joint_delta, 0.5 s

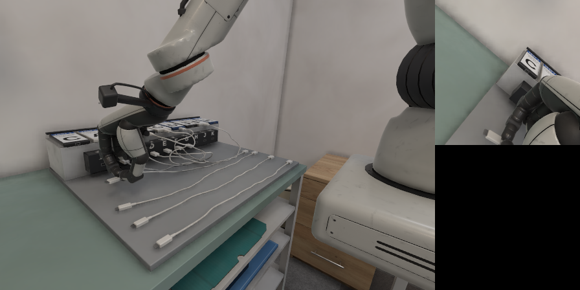R joints -37 21 126 -109 25 121, 552 291 49, 11 0 -99, 99 10 11, 0, tips 24 54 154, 28 72 156, 9 64 89, -15 61 79, -31 59 72. Torso joints 507. Base. Camera 123 486 254, 62 -74 -27, -76 -65 5

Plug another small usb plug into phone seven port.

R498463476749641307500t502518491i503483489m500500500r500500500l501500500 B500500500
